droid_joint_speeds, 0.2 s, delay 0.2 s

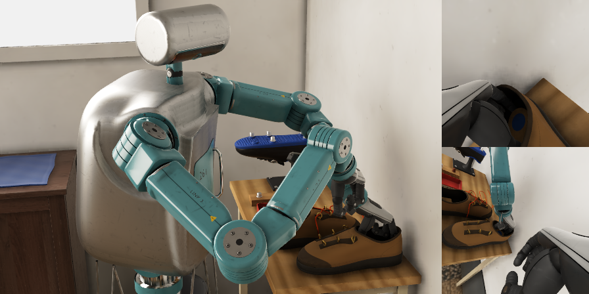R joints 63 33 -42 112 70 -86 0, 477 -100 239, 0 0 -100, 51 86 0, 4, tips 18 33 107, 18 61 108, 6 43 74. L joints 84 26 -105 92 37 -73 102, 559 138 44, 0 0 -100, -94 -34 0, 44, tips 15 -7 125, 15 -87 126, 6 -45 63. Torso joints 301. Base. Camera 469 -1337 817, -20 92 -32, 98 21 -2

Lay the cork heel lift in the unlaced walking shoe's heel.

[0.00, 0.00, 0.00, 0.00, 0.00, 0.00, 0.00, 0.95, 0.000, 0.000, 0.000, 0.000, 0.000, 0.000, 0.000, 0.000, 0.000, 0.00, 0.00, 0.00, 0.00, 0.00, 0.00, 0.00, 0.51, 0.002, 0.006, 0.000, 0.000, -0.007, 0.000, 0.000, 0.000, 0.000, 0.000, 0.000, 0.000, 0.00]
